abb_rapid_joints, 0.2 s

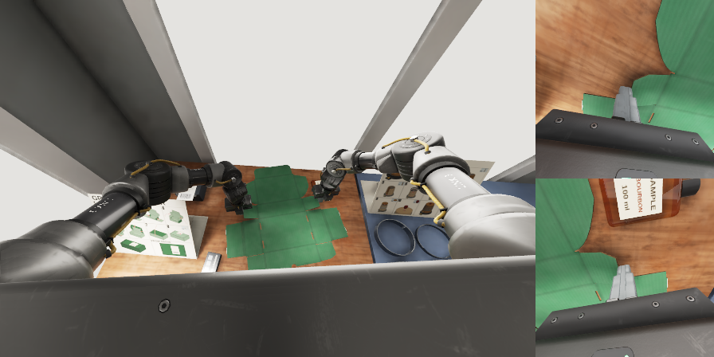R joints 67 25 -122 69 -44 -7 -49, 503 -280 42, 1 -1 -100, 12 -99 1, 0. L joints 57 10 -103 68 -61 -23 -27, 457 108 42, 0 1 -100, 12 -99 -1, 0. Torso joints 945. Base. Camera 120 -1 848, 54 -3 -84, -5 -100 0
T_ROB_R: MoveAbsJ [67.1,24.6,-122.5,68.9,-44.2,-6.6,-48.9], vmax, fine, tool0;
T_ROB_R: g_MoveTo 0.0;
T_ROB_L: MoveAbsJ [57.4,9.9,-103.4,68.1,-60.7,-23.1,-26.9], vmax, fine, tool0;
T_ROB_L: g_MoveTo 0.0;
Set_torso [945.4];
Set_base [0.0,0.0,0.0];

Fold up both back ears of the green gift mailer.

T_ROB_R: MoveAbsJ [68.5,26.0,-121.4,71.7,-45.0,-6.0,-48.4], vmax, fine, tool0;
T_ROB_L: MoveAbsJ [58.4,11.2,-102.0,71.8,-61.5,-23.2,-25.5], vmax, fine, tool0;
T_ROB_L: g_MoveTo 0.4;
